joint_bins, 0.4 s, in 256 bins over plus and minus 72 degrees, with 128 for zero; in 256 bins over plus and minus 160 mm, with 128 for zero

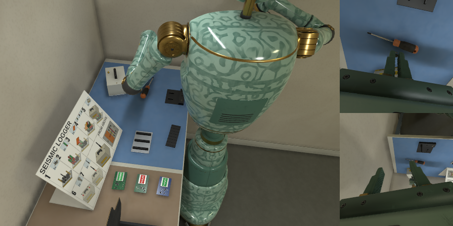R joints 64 50 -54 127 110 -96 6, 397 -125 392, 24 47 -85, -97 1 -26, 58. L joints 5 32 -6 112 88 -139 148, 350 334 149, 1 -1 -100, -98 21 -1, 7. Torso joints 518. Base. Camera -752 301 1040, 66 -6 -75, -4 -100 5

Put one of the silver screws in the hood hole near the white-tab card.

128 128 128 128 128 128 128 134 142 134 144 98 127 133 141 0 127 128 128 128
